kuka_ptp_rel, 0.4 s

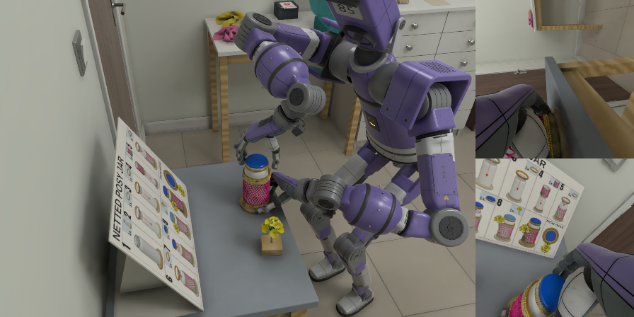R joints 146 1 -102 96 84 -103 134, 488 53 931, 1 0 -100, 73 -69 1, 72, tips 15 3 124, 21 90 125, 4 90 125, -13 91 122. L joints 45 42 -29 124 67 -41 -90, 483 50 790, 79 -30 -53, 31 95 -8, 72, tips 4 -4 123, 14 -91 124, 3 -90 125, -12 -89 122. Torso joints 304. Camera 933 779 1588, -37 -70 -60, -88 47 0

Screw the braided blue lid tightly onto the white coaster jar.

R: PTP_REL {A1 -0.05, A2 15.45, A3 0.33, A4 15.88, A5 -12.87, A6 24.01, A7 -36.92}
R: GRIP(71.8)
L: PTP_REL {A1 -0.12, A2 0.03, A3 -0.04, A4 -0.12, A5 0.11, A6 0.15, A7 -0.21}
L: GRIP(57.0)
SET_torso({t1 1.0})
